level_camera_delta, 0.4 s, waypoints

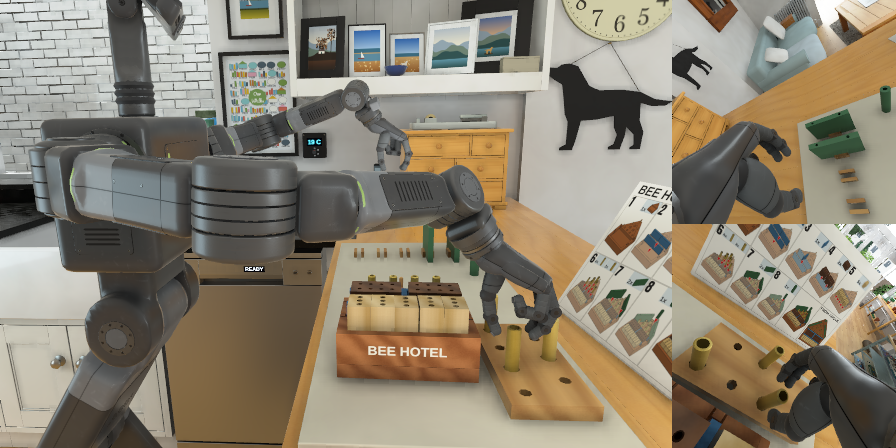R 253 305 614, -1 100 1, 100 1 -7, 36, tips 15 22 124, 23 72 125, 6 72 125, -10 40 66, -21 39 60. L 159 139 1295, 1 100 0, -96 0 -27, 44, tips 15 -17 125, 24 -76 126, 6 -76 125, -10 -40 67, -21 -39 60. Base. Camera 404, -1 23 97, 100 2 0

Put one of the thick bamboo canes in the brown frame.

R500505500500500499492t501506500i498492500m498492500r501500500l500500500 L500500500500500500499t500500500i499499500m500500500r500500500l499500500 B500500500
